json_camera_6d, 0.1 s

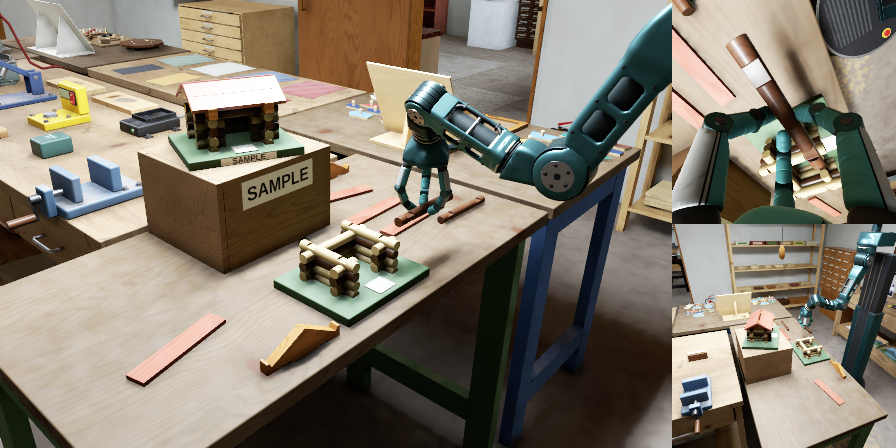R 179 -40 1276, -1 90 44, -22 43 -88, 26, tips 0 -21 151, 20 11 152, -18 10 151. Base. Camera 648, 1 -90 -44
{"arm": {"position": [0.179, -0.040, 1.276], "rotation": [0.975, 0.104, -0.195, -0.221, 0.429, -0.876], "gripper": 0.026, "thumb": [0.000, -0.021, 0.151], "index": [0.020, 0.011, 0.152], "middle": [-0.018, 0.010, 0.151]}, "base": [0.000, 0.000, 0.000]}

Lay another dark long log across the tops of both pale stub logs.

{"arm": {"position": [0.135, -0.024, 1.238], "rotation": [0.975, 0.102, -0.196, -0.221, 0.424, -0.878], "gripper": 0.011, "thumb": [0.000, -0.018, 0.151], "index": [0.014, 0.008, 0.150], "middle": [-0.016, 0.009, 0.150]}, "base": [0.000, 0.000, 0.000]}
